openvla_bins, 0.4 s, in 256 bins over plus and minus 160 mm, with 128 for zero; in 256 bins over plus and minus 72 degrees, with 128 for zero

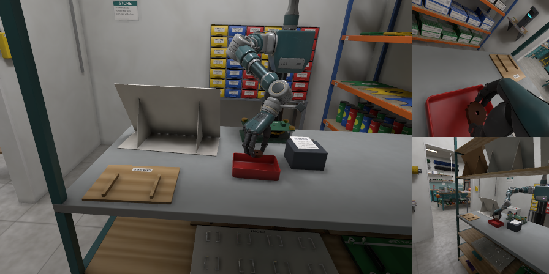R 180 50 860, -3 92 39, -82 20 -53, 39, tips 15 19 124, 24 73 125, 7 73 125, -10 43 56, -22 42 51. Base. Camera 455, 2 -92 -39

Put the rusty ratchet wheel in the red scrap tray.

128 130 129 128 128 128 64 128 128 128 128 128 128 128 128 128 128 128 128 128 128 128 128 128 128
